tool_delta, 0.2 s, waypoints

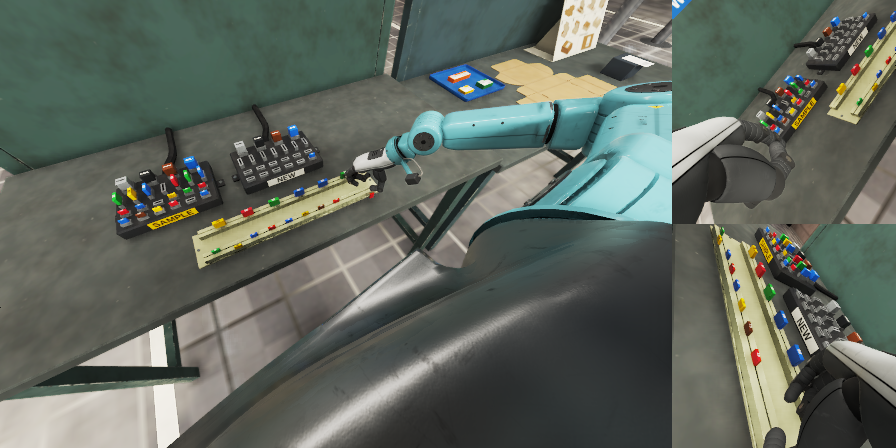R 78 478 428, -3 100 1, -94 -3 33, 18, tips 17 23 106, 17 69 108, 6 44 75. L -428 290 -7, 0 100 0, 21 0 -98, 0, tips 33 -78 95, 29 -110 121, 6 -40 64. Base. Camera 528, 0 84 54, 100 0 0

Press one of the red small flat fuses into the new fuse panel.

R497494502500500482498t500501500i500501500m500500500 L500500500500500501500t500500500i500501500m500500500 B501500500
